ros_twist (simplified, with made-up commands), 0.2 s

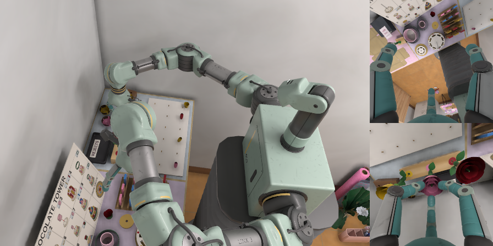R 577 -358 212, 0 0 -100, 75 66 0, 32, tips 0 -24 147, 21 12 147, -21 12 147. L 446 99 519, 0 0 -100, 0 -100 0, 142, tips 0 82 147, 71 -41 147, -71 -41 147. Base. Camera 381 515 1291, -6 -62 -78, -99 -4 11

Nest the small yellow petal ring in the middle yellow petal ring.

right_twist: {linear: {x: -0.001, y: 0.000, z: 0.011}, angular: {x: 0.00, y: 0.00, z: 0.00}}
right_gripper: {position: 0.033}
right_thumb: {thumb_x: 0.000, thumb_y: 0.000, thumb_z: 0.000}
right_index: {index_x: 0.000, index_y: 0.000, index_z: 0.000}
right_middle: {middle_x: 0.000, middle_y: 0.000, middle_z: 0.000}
left_twist: {linear: {x: 0.000, y: 0.000, z: 0.000}, angular: {x: 0.00, y: 0.00, z: 0.00}}
left_gripper: {position: 0.142}
left_thumb: {thumb_x: 0.000, thumb_y: 0.000, thumb_z: 0.000}
left_index: {index_x: 0.000, index_y: 0.000, index_z: 0.000}
left_middle: {middle_x: 0.000, middle_y: 0.000, middle_z: 0.000}
cmd_vel: {linear: {x: 0.000, y: 0.000}, angular: {z: 0.00}}
